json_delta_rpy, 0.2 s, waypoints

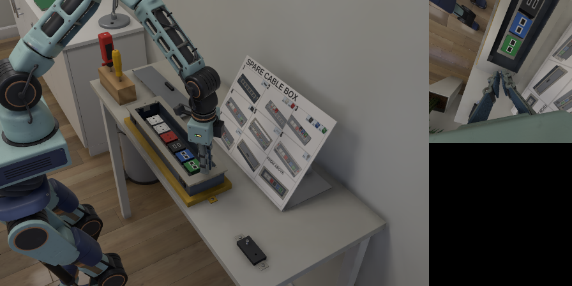R 430 -265 107, 3 2 -100, 75 66 4, 8. Base. Camera -25 -1100 974, 39 67 -64, 87 -50 0

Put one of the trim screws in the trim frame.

{"arm": {"position": {"x": 0.3, "y": 0.5, "z": -3.4}, "rotation": {"roll": -0.1, "pitch": 0.0, "yaw": 0.0}, "grip": 0.00}, "base": {"forward": -0.1, "left": 0.0, "turn_left": 0.0}}
